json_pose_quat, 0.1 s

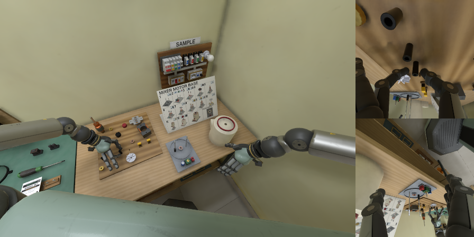R 400 -206 947, 11 46 -88, -97 25 1, 126, tips 0 -75 145, 23 74 147, 0 74 147, -23 74 146. L 403 396 863, 8 -43 -90, 97 23 -2, 23, tips 0 21 145, 23 -103 129, 0 -20 147, -23 -102 129. Base. Head 7 51. Camera 129 9 1569, 62 7 -78, 11 -99 0
{"right": {"position": [0.400, -0.206, 0.947], "rotation": [0.191, -0.593, 0.767, 0.151], "gripper": 0.126, "thumb": [0.000, -0.075, 0.145], "index": [0.023, 0.074, 0.147], "middle": [0.000, 0.074, 0.147], "ring": [-0.023, 0.074, 0.146]}, "left": {"position": [0.403, 0.396, 0.863], "rotation": [0.166, 0.605, 0.765, -0.147], "gripper": 0.023, "thumb": [0.000, 0.021, 0.145], "index": [0.023, -0.103, 0.129], "middle": [0.000, -0.020, 0.147], "ring": [-0.023, -0.102, 0.129]}, "base": [0.000, 0.000, 0.000], "head": [0.115, 0.890]}

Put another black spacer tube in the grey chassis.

{"right": {"thumb": [0.000, -0.076, 0.145], "middle": [0.000, 0.074, 0.146]}, "left": {"position": [0.403, 0.397, 0.863], "gripper": 0.013, "thumb": [0.000, 0.016, 0.145], "middle": [0.000, -0.014, 0.147]}}
